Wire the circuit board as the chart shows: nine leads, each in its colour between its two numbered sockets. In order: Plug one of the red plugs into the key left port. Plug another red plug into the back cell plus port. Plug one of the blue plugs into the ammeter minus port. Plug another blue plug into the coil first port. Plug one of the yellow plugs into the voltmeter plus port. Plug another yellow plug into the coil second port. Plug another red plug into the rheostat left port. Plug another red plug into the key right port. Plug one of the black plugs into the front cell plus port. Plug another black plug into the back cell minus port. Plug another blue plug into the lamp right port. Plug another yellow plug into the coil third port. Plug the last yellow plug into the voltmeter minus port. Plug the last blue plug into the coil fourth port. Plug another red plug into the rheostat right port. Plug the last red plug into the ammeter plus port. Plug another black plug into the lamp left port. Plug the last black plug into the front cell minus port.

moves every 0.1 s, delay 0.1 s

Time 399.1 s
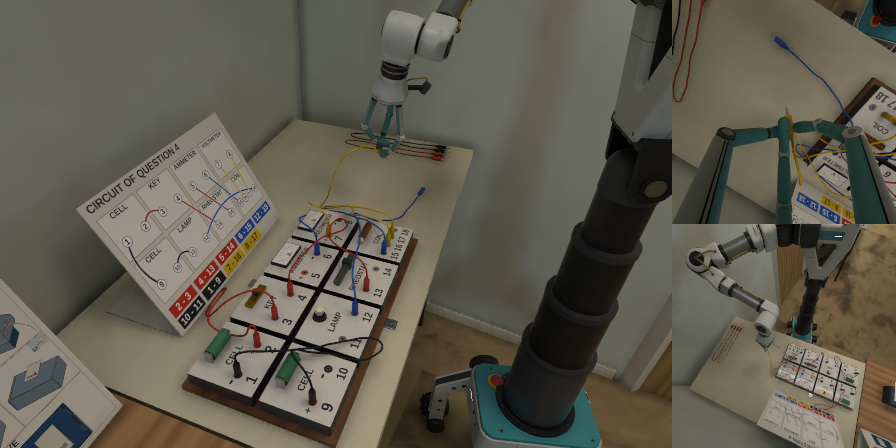C536 R524634507485598513462506408014t500499697i514512697m518489678e592537564

R480501468490505524500
R479502466490505524500e509517501
R478503465490506524500
R477506464489506524500
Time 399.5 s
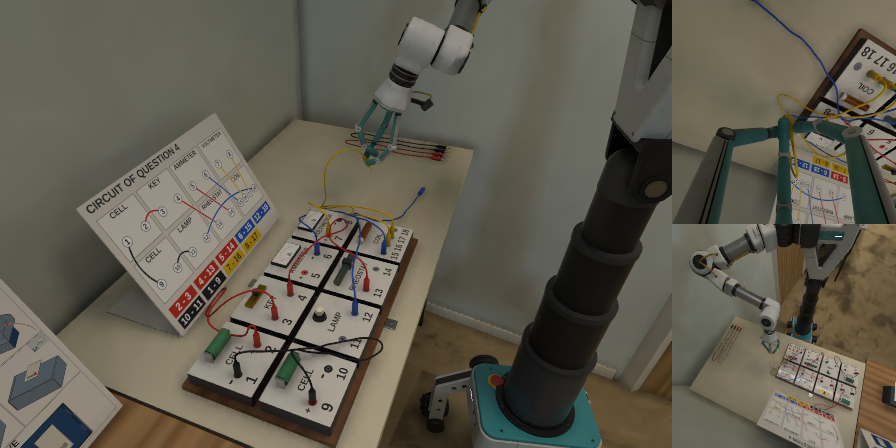C536 R515634497461592505457486411014t500499697i513512697m518489678e594542564

R476510463489505524500
R477519464490505524500
R479529466490504523500
R486538474492503517500
